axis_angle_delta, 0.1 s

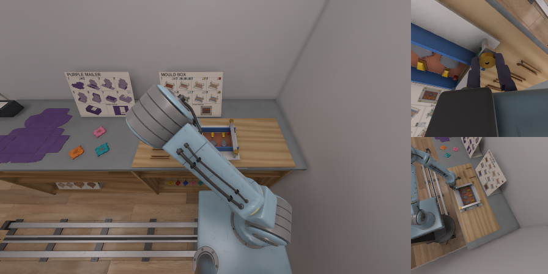R 398 251 92, 0 0 -100, -68 73 0, 25. Base. Head 0 54. Camera 13 184 741, 59 0 -81, 0 -100 0

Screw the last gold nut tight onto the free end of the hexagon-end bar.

position: -0.5 -0.3 0.0; rotation: 0.00 0.00 -1.00 27.5; gripper: 1.5
base: 0.0 0.0 0.0
